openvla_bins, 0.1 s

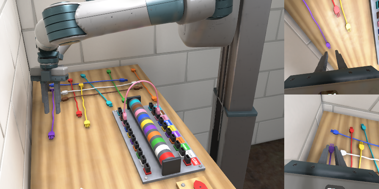R -447 -33 1510, -20 46 86, 94 -16 30, 23. L -343 60 1167, 0 97 25, 100 2 -6, 32. Base. Camera 710, -1 -89 -46

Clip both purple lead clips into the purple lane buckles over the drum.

137 127 126 107 138 128 0 125 134 131 109 122 125 64 128 128 128
